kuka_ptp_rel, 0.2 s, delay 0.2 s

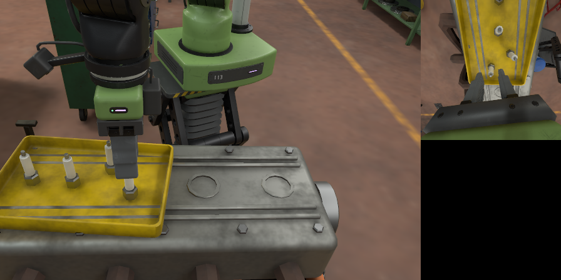R joints 37 61 0 35 2 82 -112, 471 -346 80, 3 -2 -100, -95 30 -4, 34. Torso joints 332. Camera 818 -421 398, -67 39 -63, 45 89 7

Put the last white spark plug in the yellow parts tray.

PTP_REL {A1 0.15, A2 -5.37, A3 0.16, A4 7.97, A5 -0.09, A6 -1.26, A7 0.08}
